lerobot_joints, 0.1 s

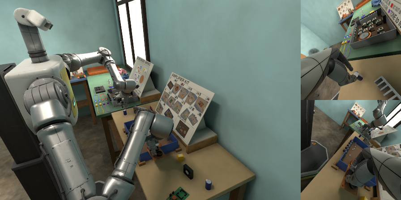R joints 7 53 -13 134 83 -84 -40, 414 -254 105, 1 0 -100, 0 100 0, 7, tips 16 34 134, 17 66 135, 7 48 69, -11 45 61. L joints 69 62 -97 131 81 -99 -153, 424 319 69, 0 0 -100, 51 -86 0, 6, tips 16 -35 135, 17 -67 135, 7 -47 80, -11 -43 71. Torso joints 730. Base. Camera 214 -849 684, 31 84 -44, 92 -38 -8
{"right_j1.pos": 7.2, "right_j2.pos": 52.6, "right_j3.pos": -12.9, "right_j4.pos": 134.3, "right_j5.pos": 83.4, "right_j6.pos": -83.7, "right_j7.pos": -39.6, "right_grip.pos": 6, "right_thumb_x.pos": 15.9, "right_thumb_y.pos": 34.1, "right_thumb_z.pos": 134.0, "right_index_x.pos": 16.6, "right_index_y.pos": 65.8, "right_index_z.pos": 135.3, "right_middle_x.pos": 7.0, "right_middle_y.pos": 47.8, "right_middle_z.pos": 69.2, "right_ring_x.pos": -10.8, "right_ring_y.pos": 45.2, "right_ring_z.pos": 61.0, "left_j1.pos": 68.7, "left_j2.pos": 61.9, "left_j3.pos": -97.4, "left_j4.pos": 130.7, "left_j5.pos": 81.1, "left_j6.pos": -99.0, "left_j7.pos": -153.0, "left_grip.pos": 6, "left_thumb_x.pos": 15.9, "left_thumb_y.pos": -34.7, "left_thumb_z.pos": 134.7, "left_index_x.pos": 16.6, "left_index_y.pos": -66.8, "left_index_z.pos": 135.1, "left_middle_x.pos": 6.7, "left_middle_y.pos": -46.9, "left_middle_z.pos": 80.2, "left_ring_x.pos": -10.9, "left_ring_y.pos": -43.2, "left_ring_z.pos": 71.2, "t1.pos": 729.6, "forward.pos": 0.0, "left.pos": 0.0, "turn_left.pos": 0.0}

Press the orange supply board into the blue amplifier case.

{"right_j1.pos": 11.7, "right_j2.pos": 47.4, "right_j3.pos": -20.0, "right_j4.pos": 136.9, "right_j5.pos": 76.6, "right_j6.pos": -84.5, "right_j7.pos": -31.9, "right_grip.pos": 0, "right_thumb_x.pos": 18.7, "right_thumb_y.pos": 62.0, "right_thumb_z.pos": 123.3, "right_index_x.pos": 21.9, "right_index_y.pos": 38.7, "right_index_z.pos": 123.4, "right_middle_x.pos": 7.0, "right_middle_y.pos": 48.2, "right_middle_z.pos": 68.1, "right_ring_x.pos": -10.8, "right_ring_y.pos": 46.2, "right_ring_z.pos": 60.4, "left_j1.pos": 68.6, "left_j2.pos": 61.9, "left_j3.pos": -97.4, "left_j4.pos": 130.7, "left_j5.pos": 81.1, "left_j6.pos": -99.0, "left_j7.pos": -153.0, "left_grip.pos": 6, "left_thumb_x.pos": 15.5, "left_thumb_y.pos": -34.4, "left_thumb_z.pos": 134.2, "left_index_x.pos": 16.3, "left_index_y.pos": -66.6, "left_index_z.pos": 135.1, "left_middle_x.pos": 6.3, "left_middle_y.pos": -47.2, "left_middle_z.pos": 79.7, "left_ring_x.pos": -11.0, "left_ring_y.pos": -43.5, "left_ring_z.pos": 70.9, "t1.pos": 729.6, "forward.pos": 0.0, "left.pos": 0.0, "turn_left.pos": 0.0}
